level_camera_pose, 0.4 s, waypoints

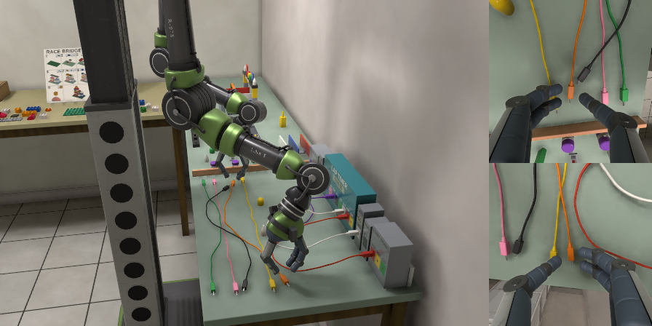R 84 683 823, 0 100 0, 92 0 39, 25, tips 0 -22 146, 12 20 147, -12 21 146. L -51 682 1306, 0 100 0, -100 0 10, 24, tips 0 21 146, 12 -20 147, -12 -20 146. Base. Camera 1508, -1 44 90, 100 2 0
R521671456500600500592500539025t500500500i500500500m500500500 L487671576500600500400500510024t500500500i500500500m500500500 B500500500

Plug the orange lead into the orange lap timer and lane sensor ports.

R521672456500600500592500539020t500504500i500497500m500496500 L487672577500600500400500510021t500497500i500503500m500503500
